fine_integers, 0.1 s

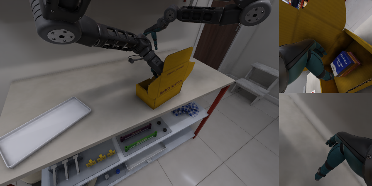R 256 -295 1055, 3 4 -100, 100 -8 2, 96, tips 15 -12 123, 21 106 124, 4 106 125, -13 107 122. L 74 -106 967, -22 -41 -89, 93 -37 -5, 67, tips 15 -6 124, 21 -88 126, 4 -88 126, -13 -88 121. Base. Camera -74 460 1359, 33 -67 -66, -88 -48 5
25584,-29542,105530,-23020,-21150,-750,9600,1494,-1203,12307,2111,10564,12424,394,10632,12533,-1255,10667,12163,7395,-10631,96653,23511,16140,-6220,6678,1543,-585,12446,2106,-8755,12572,437,-8770,12553,-1277,-8766,12132,0,0,0

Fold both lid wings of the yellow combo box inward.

25697,-29127,104630,-22941,-21073,-838,9600,1494,-703,12407,2111,10064,12524,394,10032,12533,-1255,10067,12163,8118,-10012,96953,23296,16483,-6232,5920,1543,-1185,12446,2106,-8355,12572,437,-8170,12553,-1277,-8166,12132,-7,-19,2
